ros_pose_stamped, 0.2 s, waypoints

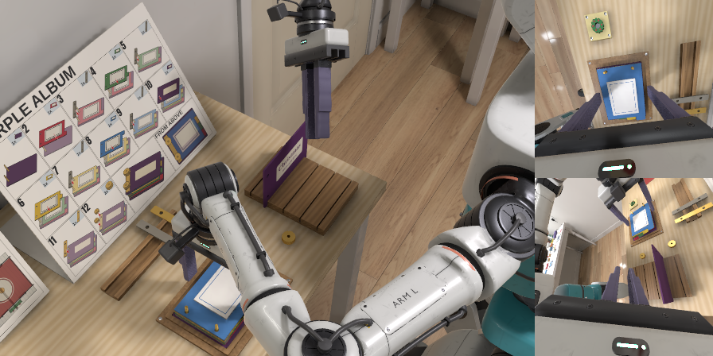R 402 126 993, -47 60 -65, 73 -14 -66, 18. L 395 412 869, -1 2 -100, 100 6 -1, 108. Base. Camera -36 867 1915, 37 -51 -77, -80 -59 0
right_pose: {position: {x: 0.4023, y: 0.1262, z: 0.9931}, orientation: {x: -0.753, y: -0.506, z: 0.032, w: 0.420}}
right_gripper: {position: 0.0182}
left_pose: {position: {x: 0.3945, y: 0.4119, z: 0.8689}, orientation: {x: -0.686, y: -0.727, z: -0.003, w: 0.009}}
left_gripper: {position: 0.1081}
base: {forward: 0.0000, left: 0.0000, turn_left: 0.000}

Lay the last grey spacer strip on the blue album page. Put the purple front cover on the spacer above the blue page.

right_pose: {position: {x: 0.4093, y: 0.1185, z: 0.9893}, orientation: {x: -0.745, y: -0.551, z: -0.004, w: 0.376}}
left_pose: {position: {x: 0.4249, y: 0.4048, z: 0.8787}, orientation: {x: -0.687, y: -0.727, z: -0.003, w: 0.009}}
base: {forward: -0.0001, left: 0.0000, turn_left: 0.000}
